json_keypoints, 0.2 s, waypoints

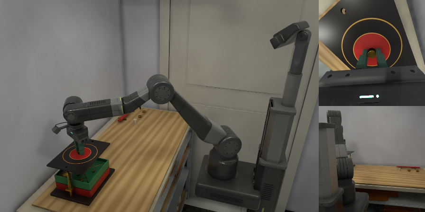R 682 277 197, 0 0 -100, 89 -45 0, 21. Base. Camera 36 1104 896, 28 -86 -43, -95 -31 0
{"arm": {"points": [681.1, 276.7, 317.3, 663.3, 285.9, 197.2, 699.7, 267.3, 197.3]}, "base": [0.0, 0.0, 0.000]}

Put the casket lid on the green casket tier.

{"arm": {"points": [681.1, 276.7, 309.3, 672.6, 281.1, 189.2, 690.4, 272.0, 189.3]}, "base": [0.0, 0.1, 0.000]}
